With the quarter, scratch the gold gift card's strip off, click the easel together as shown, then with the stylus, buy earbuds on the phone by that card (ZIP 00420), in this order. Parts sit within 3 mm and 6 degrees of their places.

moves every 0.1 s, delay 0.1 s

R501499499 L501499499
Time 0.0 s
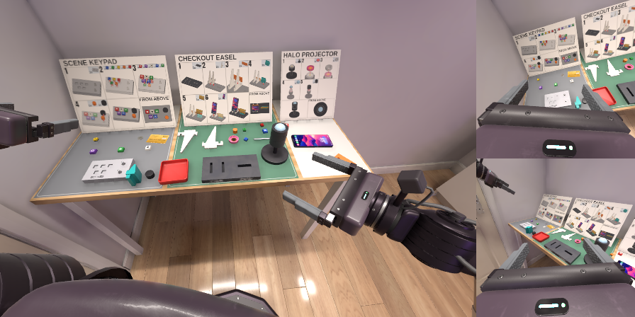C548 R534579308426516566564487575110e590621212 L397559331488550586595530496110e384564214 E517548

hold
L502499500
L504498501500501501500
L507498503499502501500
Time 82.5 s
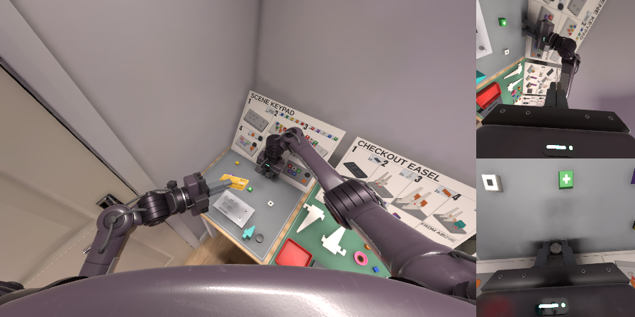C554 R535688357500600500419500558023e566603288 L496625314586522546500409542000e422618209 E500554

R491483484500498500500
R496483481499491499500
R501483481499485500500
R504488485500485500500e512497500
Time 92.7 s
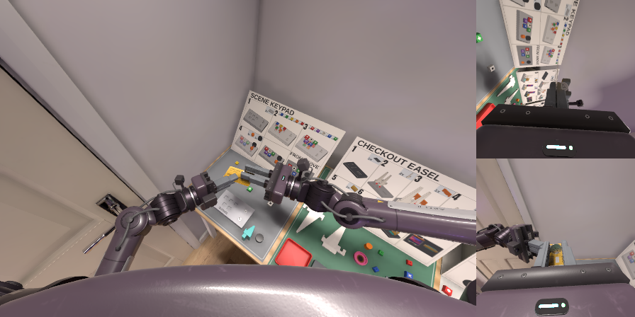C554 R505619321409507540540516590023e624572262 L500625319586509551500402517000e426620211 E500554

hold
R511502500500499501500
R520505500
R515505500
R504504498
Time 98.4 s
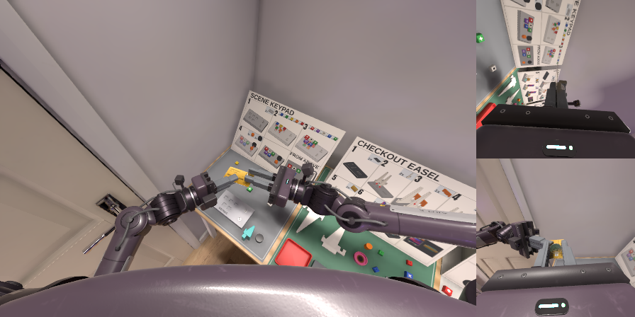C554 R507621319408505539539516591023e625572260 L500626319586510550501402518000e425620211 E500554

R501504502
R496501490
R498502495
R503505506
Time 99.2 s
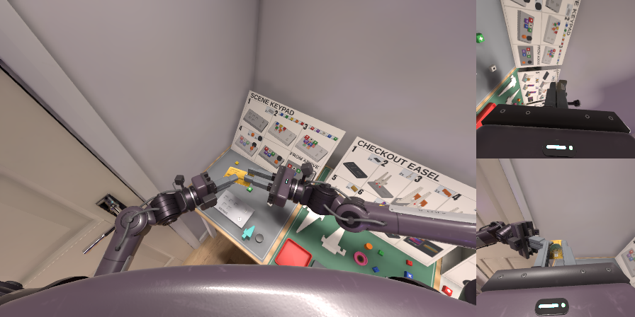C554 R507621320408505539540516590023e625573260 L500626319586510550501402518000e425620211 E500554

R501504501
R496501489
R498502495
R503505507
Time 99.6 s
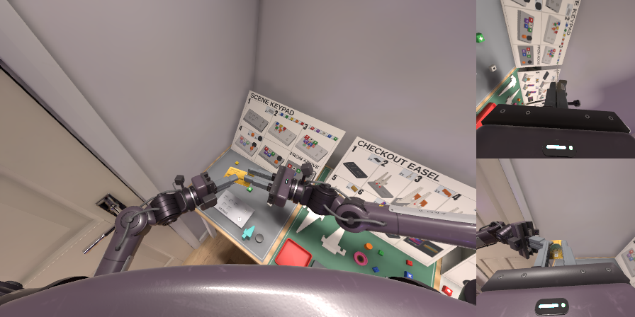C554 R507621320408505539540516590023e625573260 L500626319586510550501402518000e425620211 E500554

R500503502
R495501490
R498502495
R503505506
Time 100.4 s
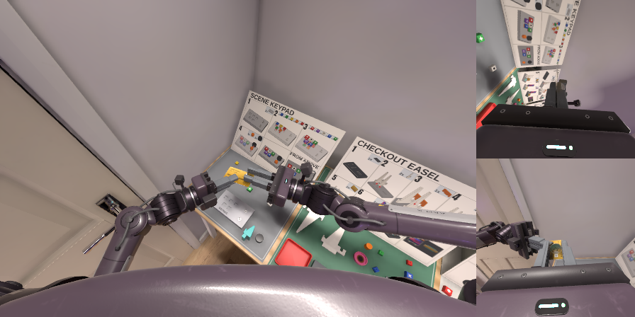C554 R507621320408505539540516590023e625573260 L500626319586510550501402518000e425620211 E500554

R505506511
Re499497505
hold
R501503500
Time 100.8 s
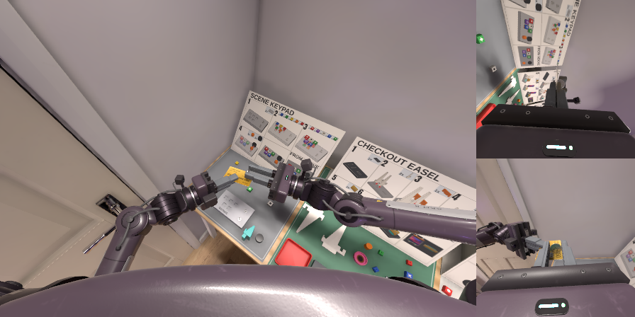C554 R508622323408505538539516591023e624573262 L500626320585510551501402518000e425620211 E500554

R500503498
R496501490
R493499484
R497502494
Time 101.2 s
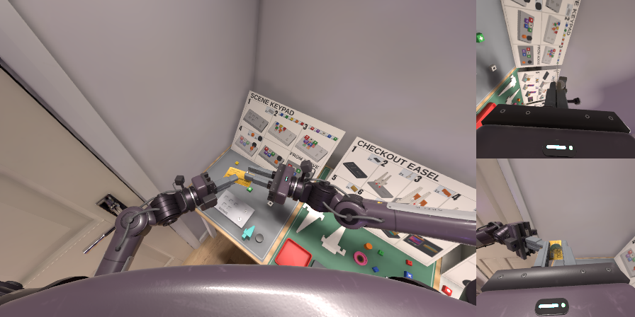C554 R507621321408506539539516591023e624573262 L500626319586510550501402518000e425620211 E500554

R503505507
R501503501
R496501490
R498502495
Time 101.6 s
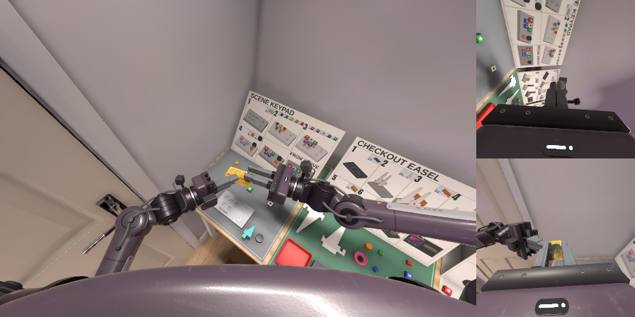C554 R507621321408505539539516591023e624573261 L500626319586510550501402518000e425620211 E500554

R503505506
R500503501
R496501490
R498502495
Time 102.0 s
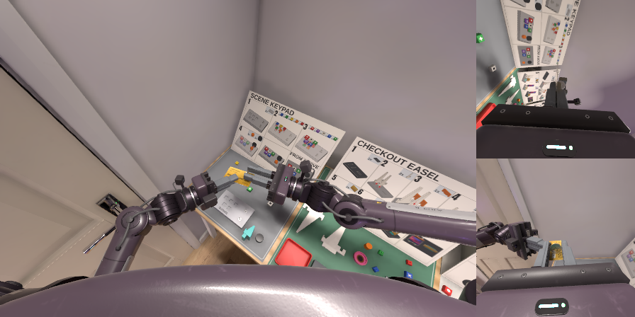C554 R507621321408505539539516591023e624573261 L500626319586510550501402518000e425620211 E500554

R503505507
R501503501
R496501490
R498502495
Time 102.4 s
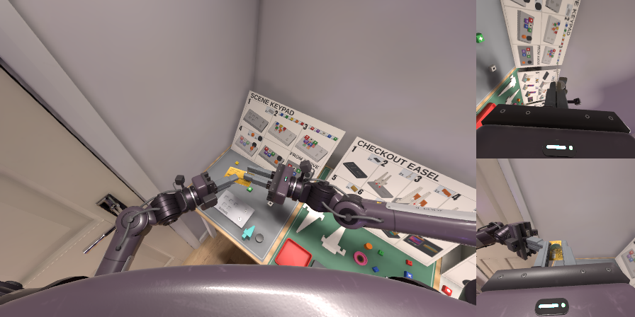C554 R507621321408505539539516591023e624573261 L500626319586510550501402518000e425620211 E500554

R503505507
R501503501
R496501490
R498502495
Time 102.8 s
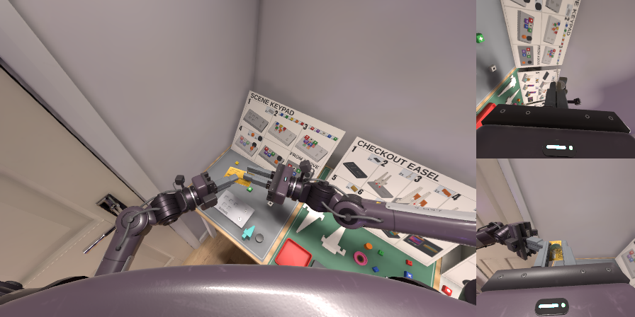C554 R506621321408505539539516591023e624574261 L500626319586510550501402518000e425620211 E500554

R503505507
R500503502
R495501490
R498502495
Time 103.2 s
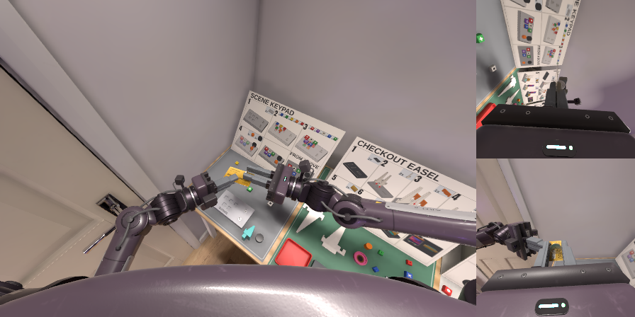C554 R506621321408505539539516591023e624574261 L500626319586510550501402518000e425620211 E500554

R504505507
R501503501
R496501490
R498502495e499498504
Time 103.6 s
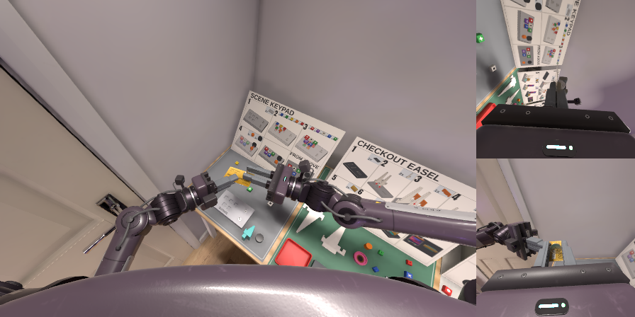C554 R506621321408505539539516591023e624574261 L500626319586510550501402518000e425620211 E500554

R503504507
R501503502
R495501490
R497502495
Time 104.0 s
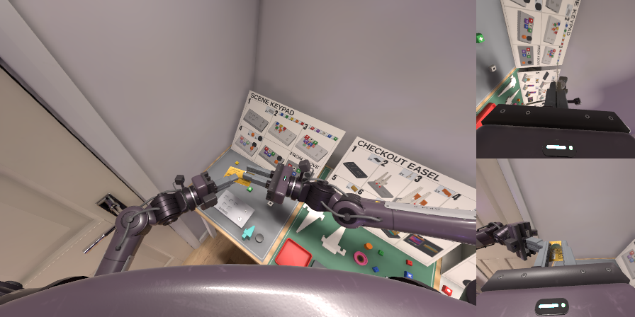C554 R506621321408505539539516591023e624573262 L500626319586510550501402518000e425620211 E500554

R503505507
R501503501
R496501489
R498502495
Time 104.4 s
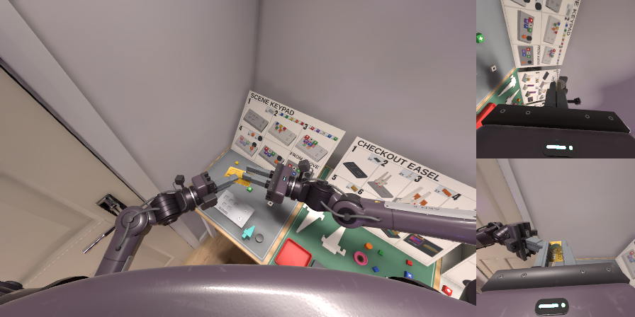C554 R506621321408505539539516591023e624573262 L500626319586510550501402518000e425620211 E500554

R503505507
R501503501
R496501490
R498502495
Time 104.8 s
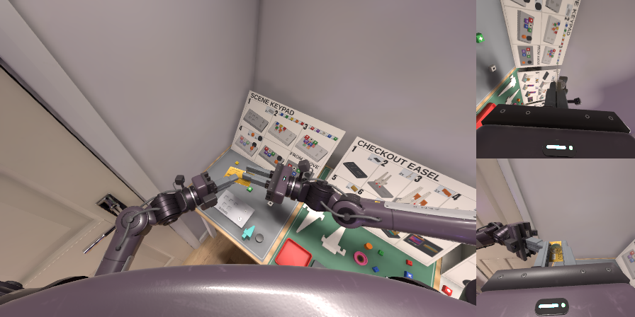C554 R506621321408505539539516591023e624574262 L500626319586510550501402518000e425620211 E500554

R503505507
R500503501
R495501490
R498502495
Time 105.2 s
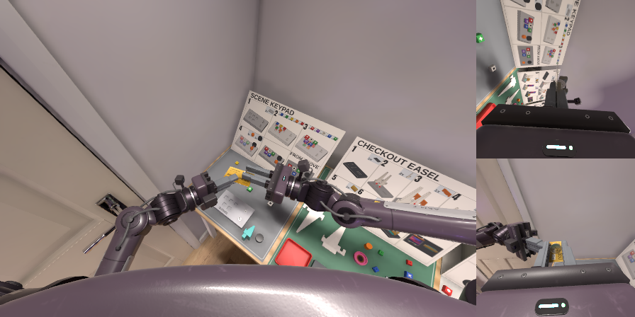C554 R505621321408505539539516591023e624574262 L500626319586510550501402518000e425620211 E500554

R504504508
R503498506
R498491496
R496491493
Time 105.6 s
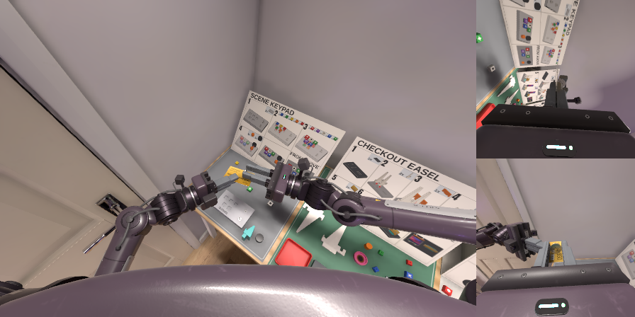C554 R506620322408506539539516591023e624573262 L500625320586509551500402517000e426620211 E500554

R498495496
hold
hold
hold
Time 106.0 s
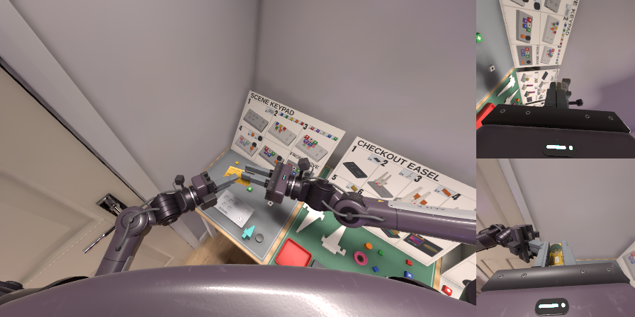C554 R505618321408506539539516591023e625572262 L500625320586509551500402517000e426620211 E500554

hold
hold
R510503499
R519506499500499500500
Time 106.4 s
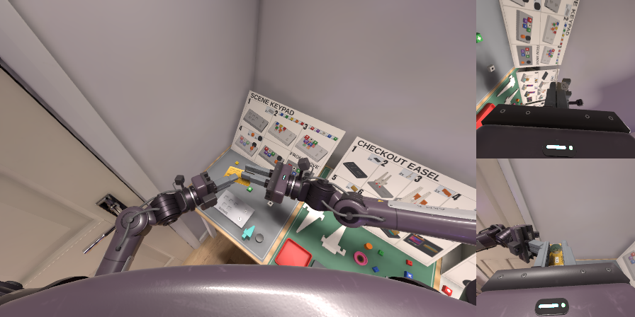C554 R505618321408506539539516591023e624572262 L500626319586509551500402517000e426620211 E500554

R515506499
R504504498
R496502490
R492502484500500499500
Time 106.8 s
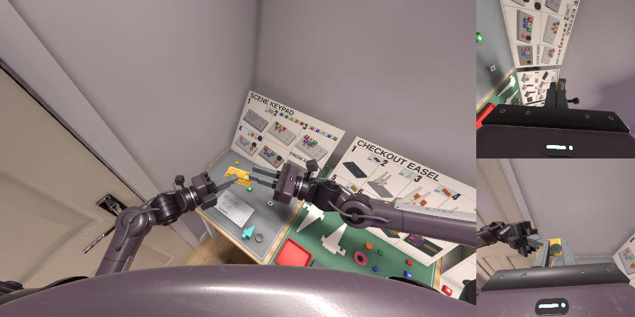C554 R510621321408506538539516591023e626571259 L500626319586509551500402518000e425620211 E500554

R498503496
R504505509
R502503502
R496500490
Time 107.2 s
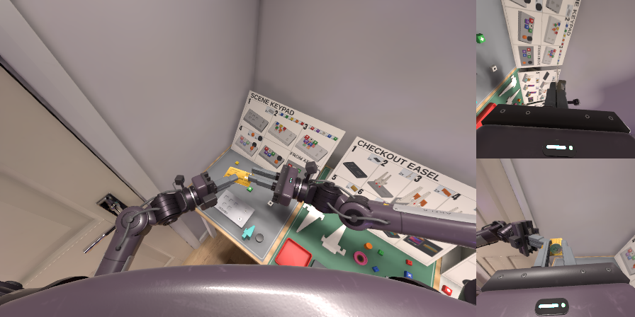C554 R510621321408506538538516591023e626572259 L500626320586510551501402518000e425620211 E500554

R497502495e499498504
R502504507
R501503502
R496501490
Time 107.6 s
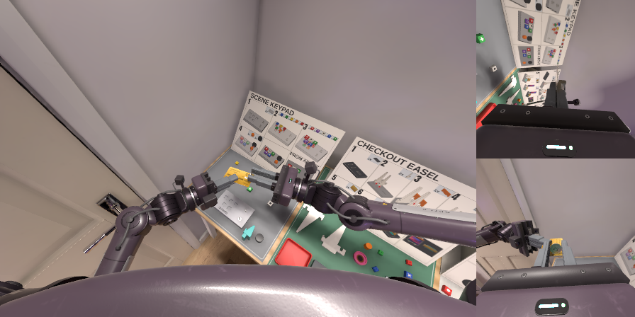C554 R510621321408506538538516591023e626571260 L500626320586510551501402518000e425620211 E500554

R498502495
R503504507
R501503502
R496501490
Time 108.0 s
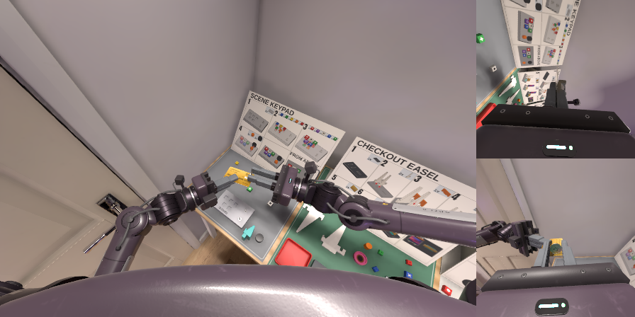C554 R510621321408505538538516591023e626572260 L500626320586510551501402518000e425620211 E500554

R498502495
R502504508
R499499508
R492492499
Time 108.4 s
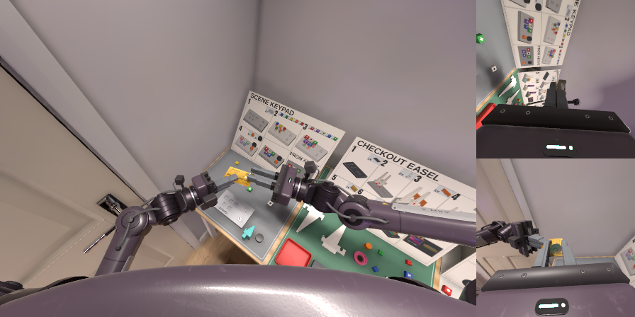C554 R510621321408506538538516591023e625572260 L500626320586510551501402518000e425620211 E500554

R492492495
R496495497
hold
hold
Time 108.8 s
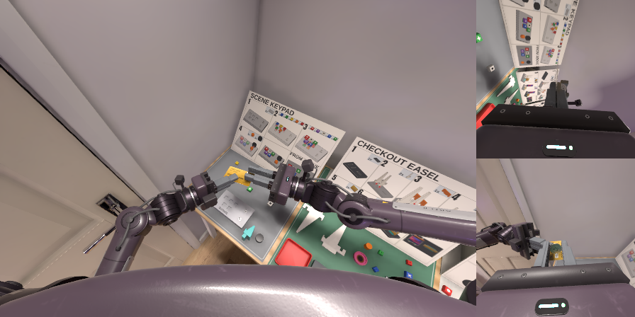C554 R507619320408507538539516591023e626571260 L500625319586509551500401517000e426620211 E500554

hold
hold
hold
R511492495
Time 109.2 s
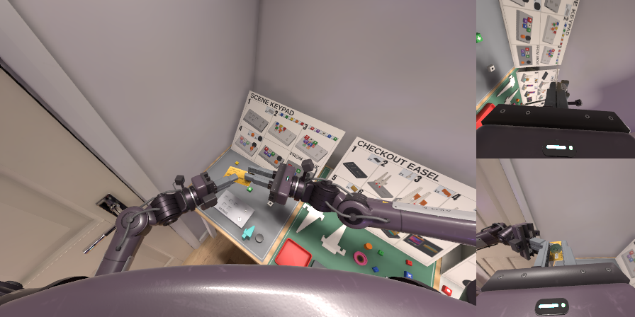C554 R507619320408507538539516591023e625571260 L500626319586509551500402517000e426620211 E500554

R522486492499500499500
R523489495496500496500
R519499501491501493500
R514515510484502487500
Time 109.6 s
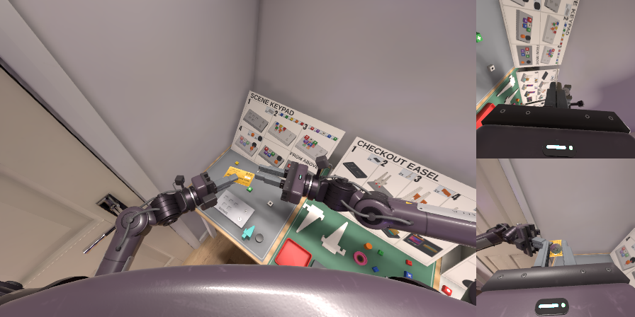C554 R516615319408512538540518590023e629565253 L500626319586509551500402517000e425620211 E500554

R510530517478503482500
R510539519476506480500
R510543518476507479500
R511546517477509478500e486503537
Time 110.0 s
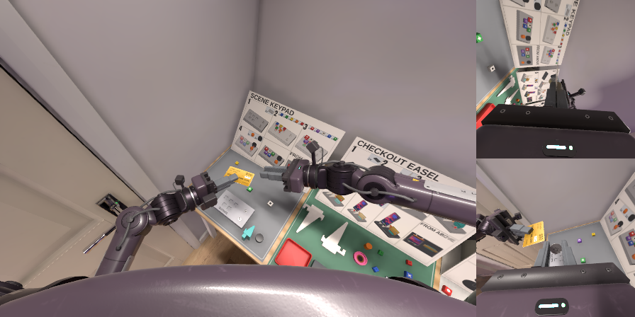C554 R521630326419548534553534578023e629562255 L500626320586509551500402517000e426620211 E500554

R512547517478510478500
R512548517479511477500
R512548516480512477500
R513549516481514476500
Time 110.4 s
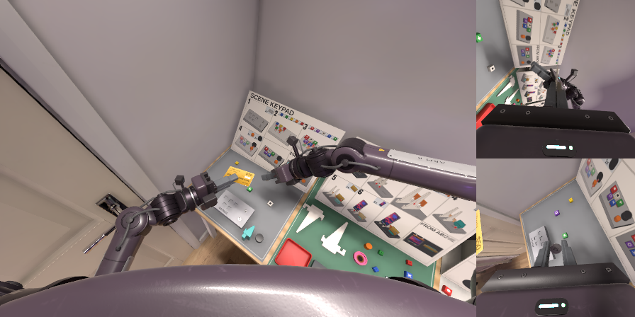C554 R527651335445581523575535556023e621565273 L500626319586509551500402517000e426620211 E500554

R514549516483515475500
R514547516485515475500
R513545515486514476500e436513540
R510540511490511481500
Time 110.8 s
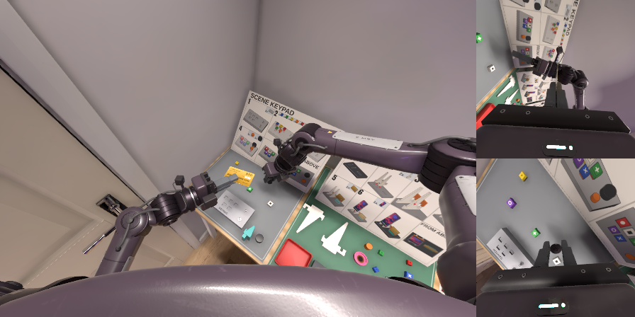C554 R533673342482598508595515529023e600571293 L500626319586509551500402517000e426620210 E500554

R507534508494508487500
R505526502497504493500
R502516500
R501507499
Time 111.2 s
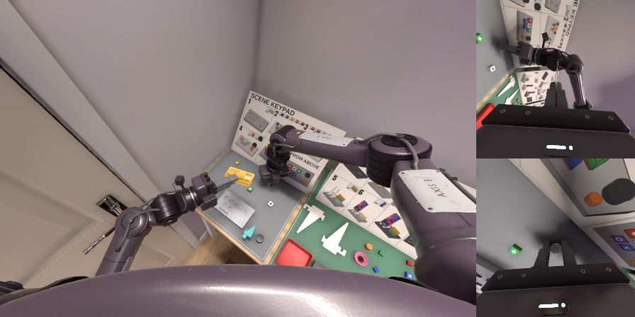C554 R536687345500600500598500519023e581577300 L501626319586509551500402517000e426620210 E500554

hold
R500500499
hold
R500500499500500500513
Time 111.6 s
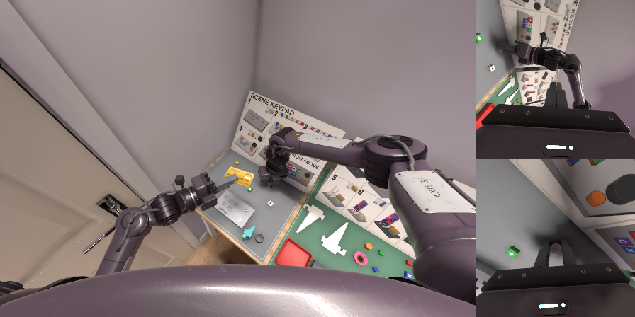C554 R536688346500600500598500519023e579578301 L500626319586509551500402517000e426620210 E500554

hold
R500499498
hold
hold
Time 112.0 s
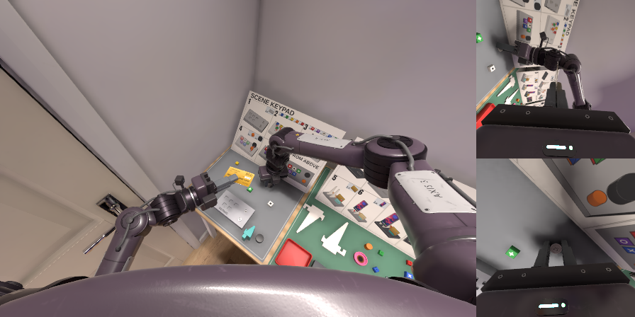C554 R536688345500600500598500519025e579578301 L500626319586509551500402517000e426620210 E500554

hold
R500497499
R500486499
R500473499
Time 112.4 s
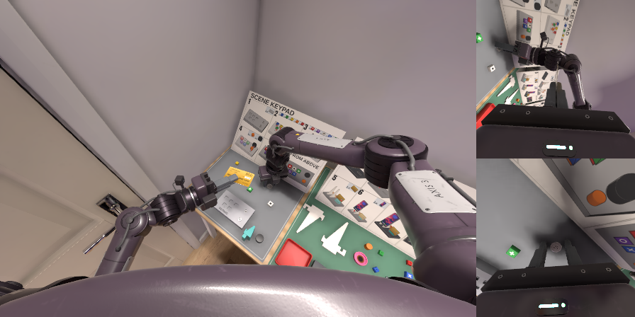C554 R536687345500600500598500519036e580578300 L500626319586509551500402517000e426620210 E500554

R500461499
R500458499
R500473499
R500491498
